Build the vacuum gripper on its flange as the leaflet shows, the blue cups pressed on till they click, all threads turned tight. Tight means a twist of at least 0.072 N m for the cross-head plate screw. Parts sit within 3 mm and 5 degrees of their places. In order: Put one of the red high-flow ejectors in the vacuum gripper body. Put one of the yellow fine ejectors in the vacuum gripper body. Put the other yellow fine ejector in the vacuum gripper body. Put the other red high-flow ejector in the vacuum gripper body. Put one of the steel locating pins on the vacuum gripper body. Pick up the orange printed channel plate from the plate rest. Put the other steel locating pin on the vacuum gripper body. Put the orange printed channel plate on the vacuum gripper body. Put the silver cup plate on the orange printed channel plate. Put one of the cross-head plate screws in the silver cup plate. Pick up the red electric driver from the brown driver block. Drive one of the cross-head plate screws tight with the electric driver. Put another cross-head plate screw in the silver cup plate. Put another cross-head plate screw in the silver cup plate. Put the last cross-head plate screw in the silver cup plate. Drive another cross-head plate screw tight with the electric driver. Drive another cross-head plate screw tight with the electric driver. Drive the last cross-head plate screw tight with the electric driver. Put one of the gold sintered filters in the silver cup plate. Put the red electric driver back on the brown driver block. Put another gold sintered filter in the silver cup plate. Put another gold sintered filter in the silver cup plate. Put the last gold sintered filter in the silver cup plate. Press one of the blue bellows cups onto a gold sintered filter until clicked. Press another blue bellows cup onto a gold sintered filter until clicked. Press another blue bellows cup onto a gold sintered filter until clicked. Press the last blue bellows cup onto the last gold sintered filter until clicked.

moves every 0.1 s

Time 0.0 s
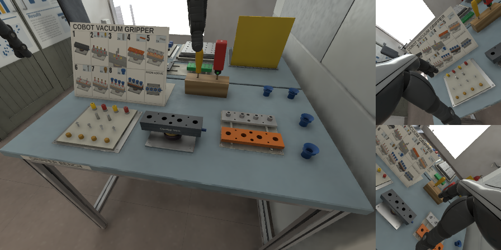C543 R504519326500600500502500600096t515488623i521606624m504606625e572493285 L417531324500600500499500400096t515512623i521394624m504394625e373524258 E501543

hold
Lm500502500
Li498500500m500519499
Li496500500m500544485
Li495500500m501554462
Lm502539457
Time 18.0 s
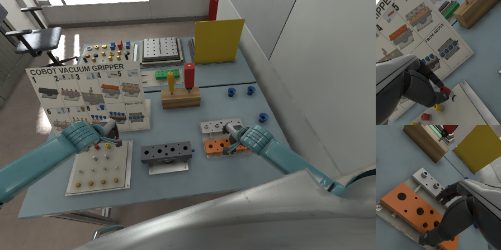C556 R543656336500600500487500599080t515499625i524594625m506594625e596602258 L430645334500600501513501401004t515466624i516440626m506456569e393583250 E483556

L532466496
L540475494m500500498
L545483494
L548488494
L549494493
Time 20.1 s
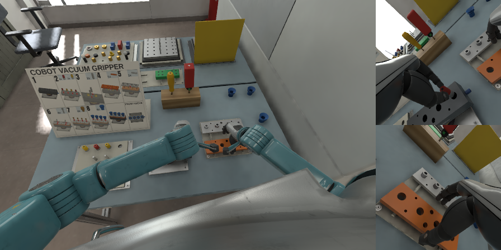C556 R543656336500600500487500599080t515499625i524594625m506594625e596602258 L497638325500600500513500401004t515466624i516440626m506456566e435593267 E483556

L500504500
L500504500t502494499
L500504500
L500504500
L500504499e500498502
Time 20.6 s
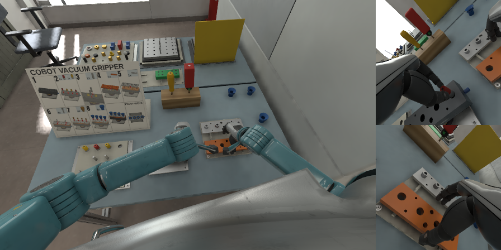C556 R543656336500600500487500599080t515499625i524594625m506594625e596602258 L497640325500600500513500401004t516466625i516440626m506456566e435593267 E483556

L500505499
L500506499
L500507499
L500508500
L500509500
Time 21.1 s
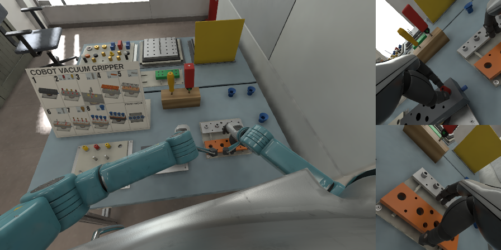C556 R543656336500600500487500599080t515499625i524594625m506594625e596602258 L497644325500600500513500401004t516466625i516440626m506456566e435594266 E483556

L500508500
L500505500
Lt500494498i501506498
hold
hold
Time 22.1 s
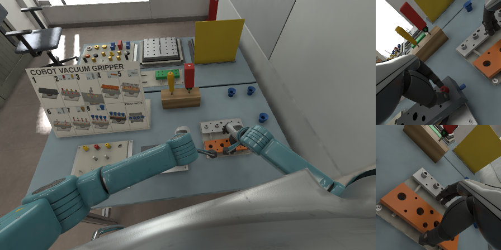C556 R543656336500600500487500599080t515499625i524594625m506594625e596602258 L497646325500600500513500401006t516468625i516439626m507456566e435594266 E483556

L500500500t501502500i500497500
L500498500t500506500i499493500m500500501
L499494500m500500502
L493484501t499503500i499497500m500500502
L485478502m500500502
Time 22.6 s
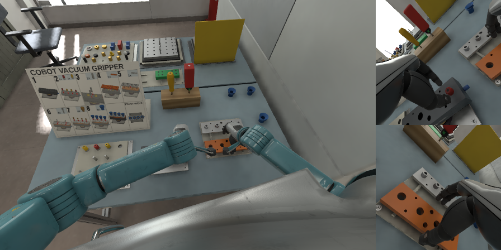C556 R543656336500600500487500599080t515499625i524594625m506594625e596602258 L495641325500600500513500401014t516473625i515433626m507456568e434594266 E483556

L469483503i500501500m500500502
L455493505m500500502e462494495
L449499506m500500502e458492492
L448500506m500500502e459491489
L448500505m500500502e461491487
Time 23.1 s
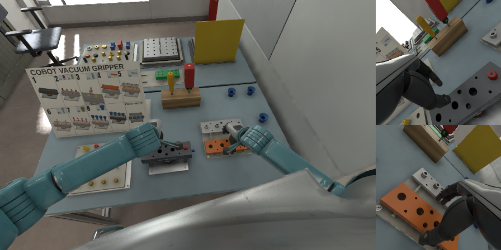C556 R543656336500600500487500599080t515499625i524594625m506594625e596602258 L471638327500600500513500401014t515474625i515433626m507456571e415590263 E483556

L448500505m500500502e463490485
L448500505m500500502e466488485
L448501506m500500502
L449505506
L449508505
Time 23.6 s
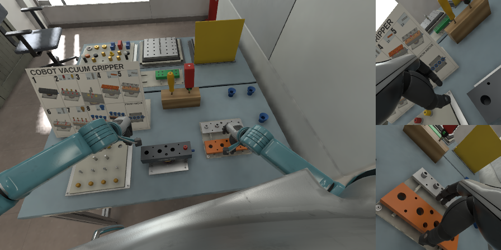C556 R543656336500600500487500599080t515499625i524594625m506594625e596602258 L443639330500600500513500401014t515474625i515433626m507457574e397584254 E483556

L449511505
L450514505
L452518505e485490489
L456521505
L468525503
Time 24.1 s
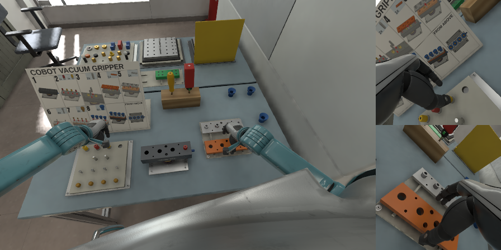C556 R543656336500600500487500599080t515499625i524594625m506594625e596602258 L418648333500600500513500401014t515474625i515433626m507457574e388579247 E483556

L483527501
L494522500
L499514501
L500508500
hold
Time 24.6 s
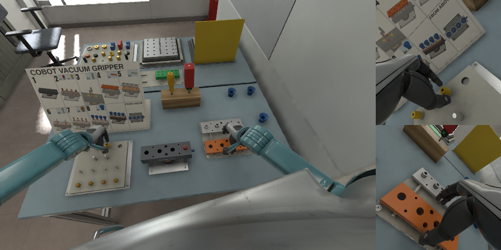C556 R543656336500600500487500599080t515499625i524594625m506594625e596602258 L415657333500600500513500401014t515474625i515433626m507457574e390582247 E483556

hold
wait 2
Lt500495500i500504500
L501501500t500493500i501507500
Li501507500
Lt500494499i501507499
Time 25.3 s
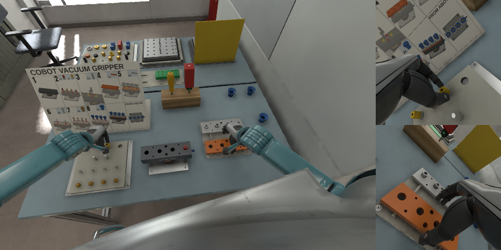C556 R543656336500600500487500599080t515499625i524594625m506594625e596602258 L416657333500600500513500401006t515468625i516439626m507457574e390583247 E483556

Lt500498499i500503499
Lt500494498i500506498m500500499
Lt500493498m500500497
L500497500
L500484500i501506498m500500497
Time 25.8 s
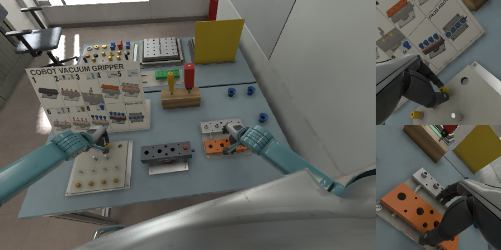C556 R543656336500600500487500599080t515499625i524594625m506594625e596602258 L416657333500600500513500401004t515467624i516440626m507456572e390582247 E483556

L503470500m500500497
L516464498
L532466496m500500497e498493506
L543472494
L549479493
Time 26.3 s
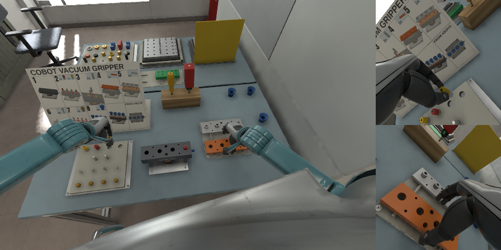C556 R543656336500600500487500599080t515499625i524594625m506594625e596602258 L427641331500600501513501401004t515467625i516440625m507456567e388579248 E483556

L551484493
L552486493
L553491492e526511520
L554496492e530511521
L555499493
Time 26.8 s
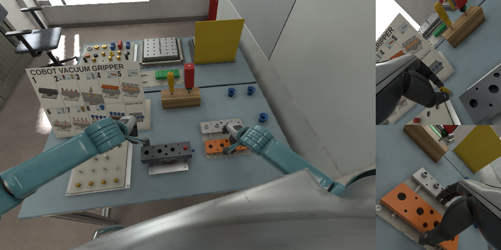C556 R543656336500600500487500599080t515499625i524594625m506594625e596602258 L455634327500600500513500401004t515467625i516440625m507456567e401585257 E483556

L554500493
L553500492
L551501492
L540505494e532506511
L527508496
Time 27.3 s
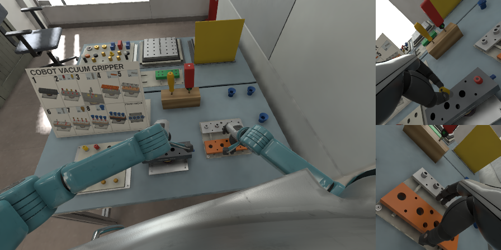C556 R543656336500600500487500599080t515499625i524594625m506594625e596602258 L482635324500600500513500401004t515467625i516440625m507456567e420591265 E483556

L513506498
hold
L500501500
hold
hold
L500504500
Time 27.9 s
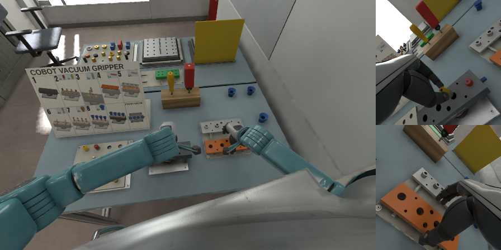C556 R543656336500600500487500599080t515499625i524594625m506594625e596602258 L486637323500600500513500401004t515467625i516440625m507456567e423592265 E483556

L500507500
L500506500
L500504500
L500504500
L500504500
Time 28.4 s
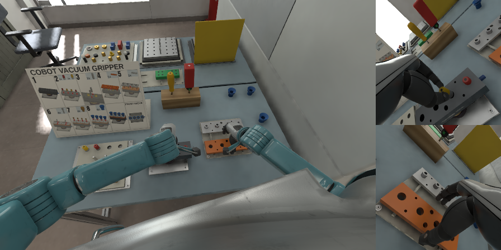C556 R543656336500600500487500599080t515499625i524594625m506594625e596602258 L486640323500600500513500401004t515467625i516440625m507456567e423593264 E483556

L500505500
L500506500
L500507500
L500507500
L500508500
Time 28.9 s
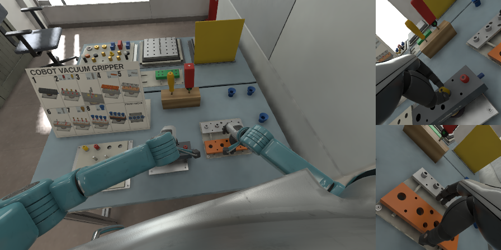C556 R543656336500600500487500599080t515499625i524594625m506594625e596602258 L486643323500600500513500401004t515467625i516440625m507456567e424593263 E483556

L500509500
L500506500
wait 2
Lt501495499i501504499m500500499
L500501500t500498500i500501500m500500499
Lt500501500i500499500m500500501
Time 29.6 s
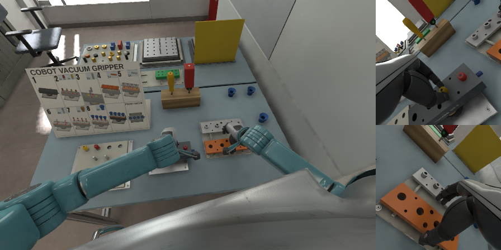C556 R543656336500600500487500599080t515499625i524594625m506594625e596602258 L486646323500600500513500401005t515468625i516440626m507456566e424594263 E483556

Lt500501500i500499500m500500501
Lt500502500i500498500
Lt500503500i499498500
L500498500t500505500i499495500m500500501
L499493500t500505500i499494500m500501503
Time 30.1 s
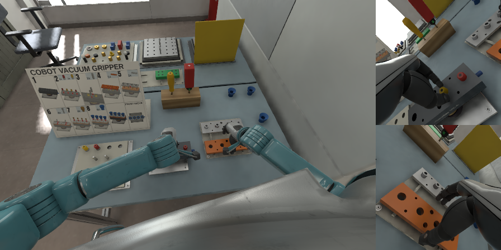C556 R543656336500600500487500599080t515499625i524594625m506594625e596602258 L486646323500600500513500401010t515471625i515437626m507456568e424594263 E483556

L493484501t500502500i500496500m499500505
L485478502i500499500m499500505e484491504
L470484502m500500502e473489499
L456493503m500500502e464490491
L449498504e461490486
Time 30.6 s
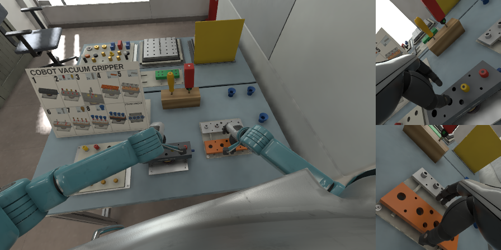C556 R543656336500600500487500599080t515499625i524594625m506594625e596602257 L473638324500600500513500401014t515473625i515433626m506457573e413590262 E483556

L448500504e462489484
L449500504e465487483
L449501504e467486483
L448503504
L448505504
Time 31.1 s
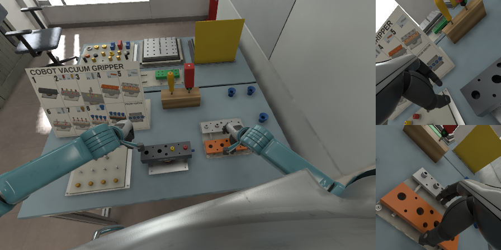C556 R543656336500600500487500599080t515499625i524594625m506594625e596602258 L446638326500600500513500401014t515473625i515433626m506457574e394583252 E483556

L449506504
L449508504
L450509504
L450509504
L449509504e486485490
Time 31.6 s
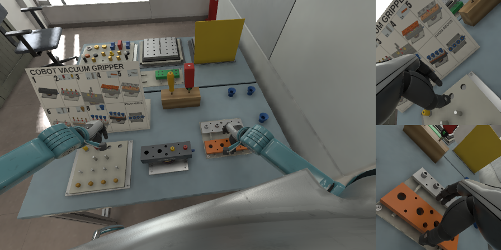C556 R543656336500600500487500599080t515499625i524594625m506594625e596602258 L419642328500600500513500401014t515473625i515433626m506457574e384577243 E483556

L449510503
L450511504
L455515503
L467520502
L482524501
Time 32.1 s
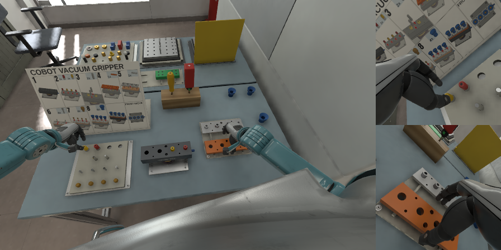C556 R543656336500600500487500599080t515499625i524594625m506594625e596602258 L394650330500600500513500401014t515473625i515433626m506457574e381573241 E483556

L494521501
L498515500
L500508500
hold
hold
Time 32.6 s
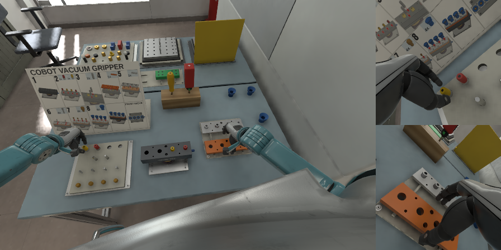C556 R543656336500600500487500599080t515499625i524594625m506594625e596602258 L393657330500600500513500401014t515473625i515433626m506457574e383576243 E483556

hold
L500501500t500494500i500506500
hold
L500501500t500494500i500507500
Lt500494500i501507500
Lt500498499i500503499
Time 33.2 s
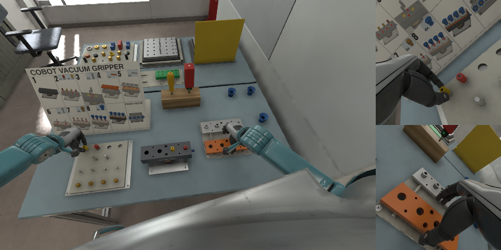C556 R543656336500600500487500599080t515499625i524594625m506594625e596602258 L393657330500600500513500401005t515468625i515440626m506457574e383576243 E483556

Lt501494498i501505498m500500499
Li501506498m500500497
L501498500t501493498
L501485500i501507498m500500497
L503471499m500500497
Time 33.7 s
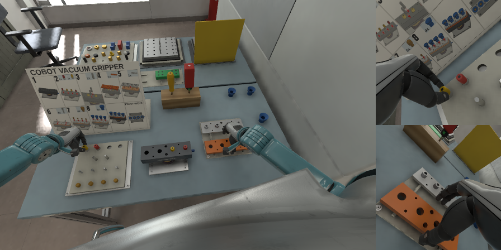C556 R543656336500600500487500599080t515499625i524594625m506594625e596602257 L393655330500600500513500401004t515467624i516440626m506456571e382575242 E483556

L516466498
L532469497m500500497
L544478495499500500500e500499503
L550486495e505504508
L552489495
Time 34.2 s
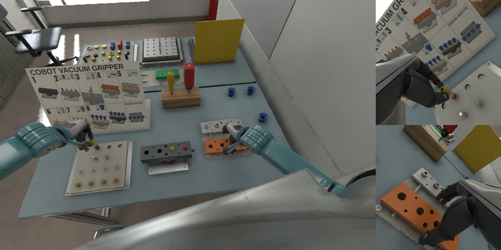C556 R543656336500600500487500599080t515499625i524594625m506594625e596602258 L410641328500600500513500401004t515467624i516441626m506456567e381573241 E483556

L553490494
L552490494
L552490494
L552491495
L553493495e524512521
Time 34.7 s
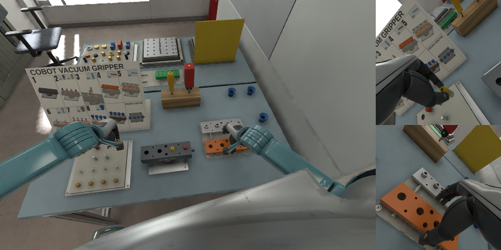C556 R543656336500600500487500599080t515499625i524594625m506594625e596602258 L438636325500600500513500401004t515467624i516441626m506456567e390580249 E483556

L553495494e527512522
L553497495e531514521
L553500494e534515520
L550501495
L538505495
